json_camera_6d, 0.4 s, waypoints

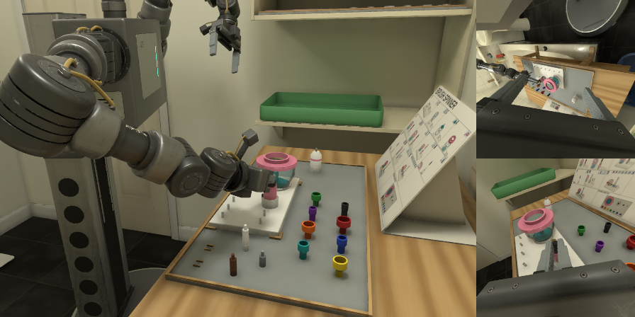R 68 45 849, 57 9 82, 79 19 -58, 9. L -44 -315 1172, -6 96 -28, 54 26 80, 110. Base. Camera 440, -2 -94 -35
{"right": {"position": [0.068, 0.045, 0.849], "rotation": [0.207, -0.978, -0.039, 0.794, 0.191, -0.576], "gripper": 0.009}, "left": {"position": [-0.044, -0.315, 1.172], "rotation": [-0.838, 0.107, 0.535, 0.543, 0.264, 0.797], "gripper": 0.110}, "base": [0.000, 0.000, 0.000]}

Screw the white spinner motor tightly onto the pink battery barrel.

{"right": {"position": [0.068, 0.045, 0.849], "rotation": [0.207, -0.978, -0.038, 0.794, 0.190, -0.578], "gripper": 0.024}, "left": {"position": [-0.045, -0.315, 1.173], "rotation": [-0.838, 0.107, 0.535, 0.543, 0.264, 0.797], "gripper": 0.110}, "base": [0.000, 0.000, 0.000]}
